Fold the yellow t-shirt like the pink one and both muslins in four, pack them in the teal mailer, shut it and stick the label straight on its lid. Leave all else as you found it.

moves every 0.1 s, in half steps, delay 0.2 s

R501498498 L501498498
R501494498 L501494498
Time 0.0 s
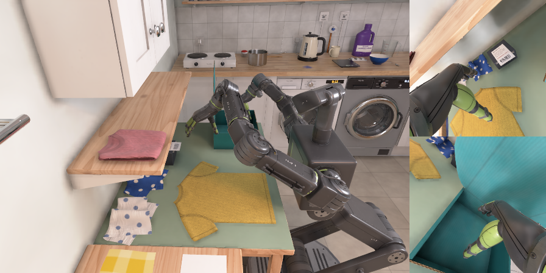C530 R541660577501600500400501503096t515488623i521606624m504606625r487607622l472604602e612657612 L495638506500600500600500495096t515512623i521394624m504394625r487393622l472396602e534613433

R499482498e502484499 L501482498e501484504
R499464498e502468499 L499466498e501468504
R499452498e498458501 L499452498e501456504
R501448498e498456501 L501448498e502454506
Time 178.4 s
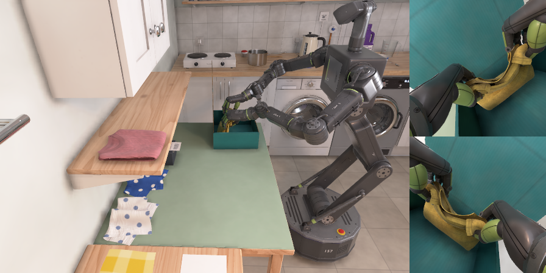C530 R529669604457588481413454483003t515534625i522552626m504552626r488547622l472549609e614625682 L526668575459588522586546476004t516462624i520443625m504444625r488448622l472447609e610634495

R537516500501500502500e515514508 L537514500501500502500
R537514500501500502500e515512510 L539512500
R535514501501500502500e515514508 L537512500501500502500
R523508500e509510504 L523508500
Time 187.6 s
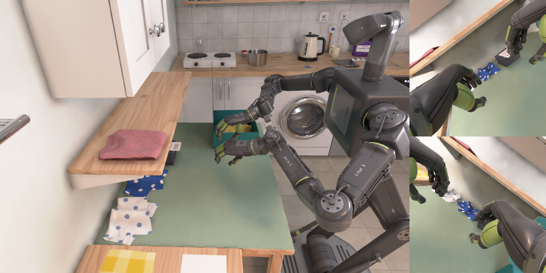C530 R517649503458589482412455484032t515523624i521570625m504570626r488570622l473573609e585618590 L513649469460589522586545476031t515477624i521430625m504430625r488430621l472427609e579629380

B532522500
B522515500
B511508500
hold
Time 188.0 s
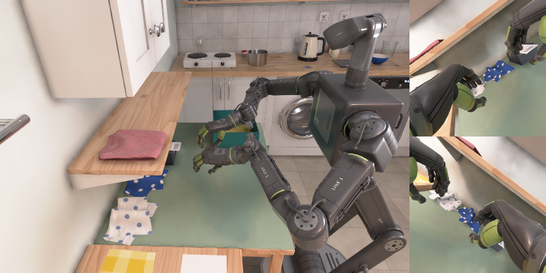C530 R498650491458589482412455483032t515523624i521570625m504570626r488570622l473573609e566618578 L494649457460589523586544476031t515477624i521430625m504430625r488430621l472427609e561629368

hold
hold
hold
hold
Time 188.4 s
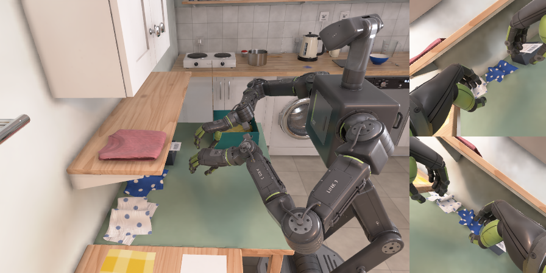C530 R497649490458589482412455484032t515523624i521570625m504570626r488570622l473573609e564618577 L493648456460589522586545476031t515477624i521430625m504430625r488430621l472427609e558629367

hold
hold
hold
hold
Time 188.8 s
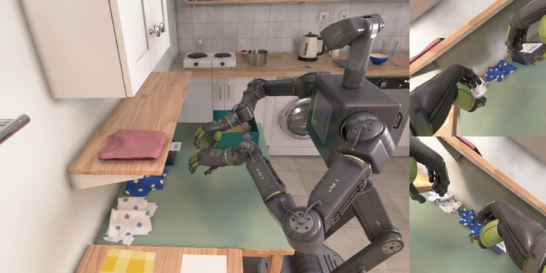C530 R496649490458589482412455484032t515523624i521570625m504570626r488570622l473573609e563619576 L492649456460589522586545476031t515477624i521430625m504430625r488430621l472427609e558629367

hold
R480514503503504503500t500512500i500488500m500487500r500487500l500488500 L504502491496500499500
R458530507508508506500 L506508484493498496500
R451536509510508508500t500511500i500492500m500494499r500494499l500492500 L507510479491498496500
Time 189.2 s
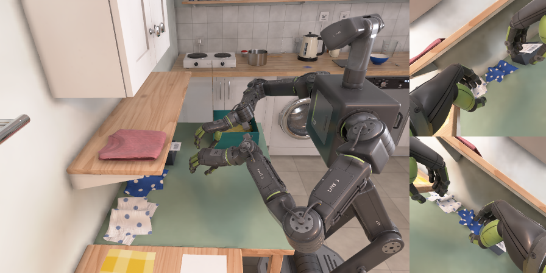C530 R496649490458589482412455484032t515523624i521570625m504570626r488570622l473573609e563618576 L492648456460589522586545476031t515477624i521430625m504430625r488430621l472427609e558629367

R451534509508508508500t500504500i500496500m500497499r500497499l500496500 L507508481491498496500
R453536511508510508500t500500499 L509508481491498496500
R453534511508510508500t500507497i499494498m500495499e484514471 L509508481491498496500
R453534511508508508500t500503499i500497499m501500500 L507508481491500496500
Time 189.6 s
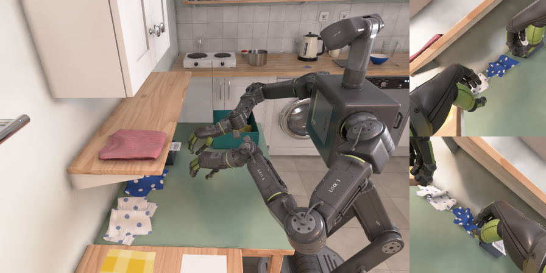C530 R485657492453588489414452486009t515536624i521559626m504559625r487560621l472561609e561623572 L493651452462591516588541475031t515477624i521430625m504430625r488430621l472427609e558628365

R451534509508508508500t501508498i500496498m500500499 L507508481491500496500
R451536509508508506500t501511496i500494498m500499499 L507510479490498494500
R449532510506508507500t501511496 L504512478492498494500
R449530510502506506500t500504499i499497499m500499500 L501514475494500491500
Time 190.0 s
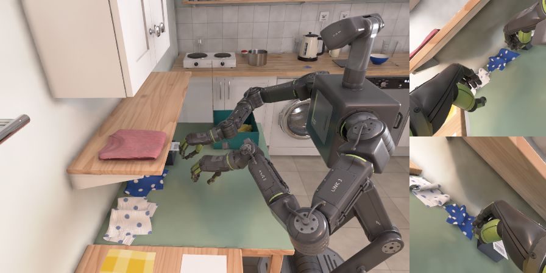C530 R474665494448585498416448488000t516540622i521554624m504557624r487558621l472559609e558627566 L495653447465593510589536473031t515477624i521430625m504430625r488430621l472427609e559627363

R448528508499504504500t500495502i500501500m500502501e485510467 L501516473495500491500
R446526506497504503500t500493503i500503501m500502502e482506463 L500516475495500489500
R446526506497504503500 L500518475495500489500
R448528506 L499518473495500489500
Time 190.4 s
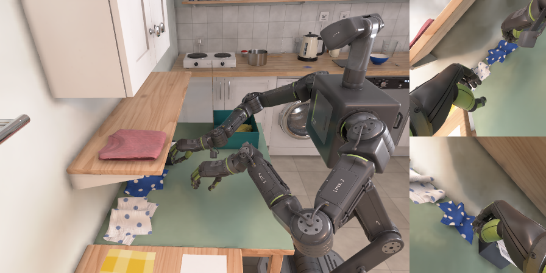C530 R462672496445583502417445491000t515543622i521554624m504556624r487558621l472559609e555630558 L495657442470595505591530472031t515477624i521430625m504430625r488430621l472427609e561625361

R452526507499502502500 L500516475495500491500
R472516505499502502500 L500508485498500494500
hold
R502496501
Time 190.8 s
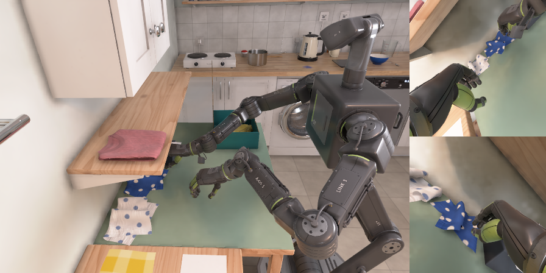C530 R450678497444582502418444493005t515537624i521556625m504557626r487558621l472559609e552632549 L495661436478598501593521471031t515477624i521430625m504430625r488430621l472427609e562624359

hold
L502498501
hold
R501496502
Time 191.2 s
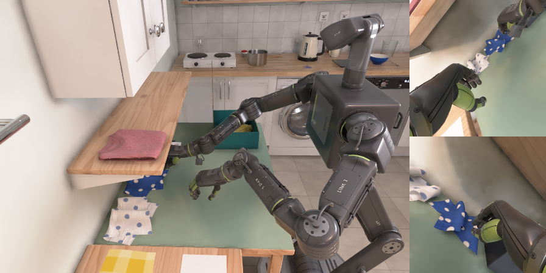C530 R449679497443582502418443494005t515537624i521556625m504557626r487558621l472559609e552633548 L495661435479598501593520471031t515477624i521430625m504430625r488430621l472427609e562624358

hold
hold
hold
R491502498
R481508497499502498500
